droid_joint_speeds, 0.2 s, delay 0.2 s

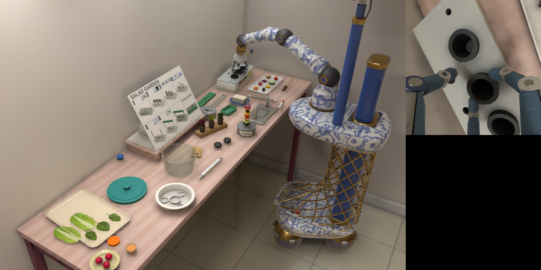R joints 15 60 2 54 -21 51 -129, 715 -233 954, 21 -31 -92, -54 75 -38, 55, tips 0 -36 147, 30 17 146, -31 18 147. Torso joints 590. Base. Camera -441 2019 2074, 45 -70 -55, -84 -54 0

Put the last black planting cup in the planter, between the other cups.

[0.00, 0.00, 0.00, 0.00, 0.00, 0.00, 0.00, 0.66, 0.000, 0.000, 0.000, 0.014, 0.008, 0.001, -0.014, 0.004, 0.002, 0.000, 0.000, 0.000, 0.00]
